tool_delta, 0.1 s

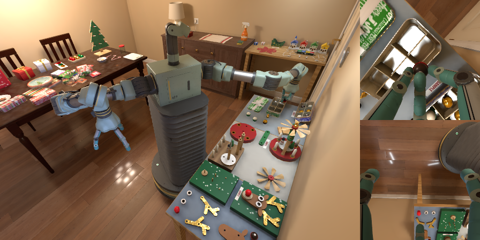R -320 565 549, 0 100 0, 91 0 42, 142, tips 0 -82 147, 71 41 147, -71 41 147. L 725 769 1090, 1 99 11, 82 -7 57, 21, tips 0 24 147, 13 -14 156, 10 6 127. Base. Camera 849, -4 64 76, 100 6 0

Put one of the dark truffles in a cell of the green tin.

R500500500500500500500 L510502500504504452498t500498499i500501500m500500500 B500500500
